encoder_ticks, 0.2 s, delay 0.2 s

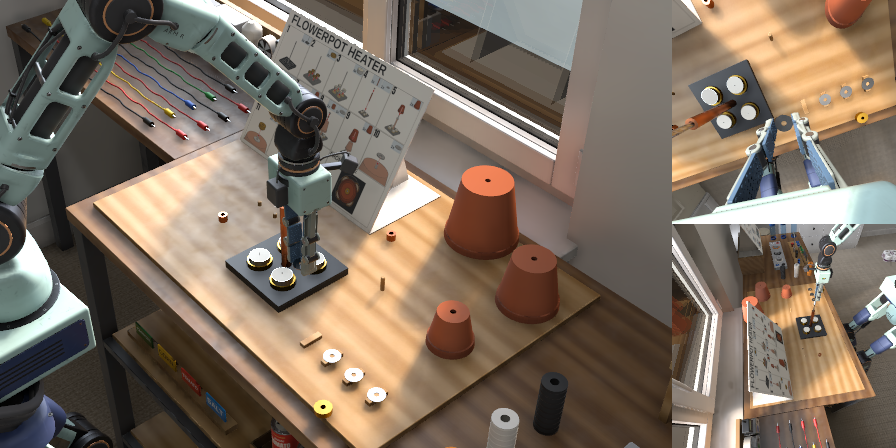R joints 31 31 15 111 -12 40 2, 463 -151 155, 0 0 -100, -19 -98 0, 29. Torso joints 357. Base. Camera -378 -1082 1217, 55 56 -62, 71 -70 0
2405,2400,2219,3309,1907,2498,2069,29,357,0,0,2048

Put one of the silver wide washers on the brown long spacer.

2342,2329,2244,3236,1943,2641,2128,21,357,0,0,2048
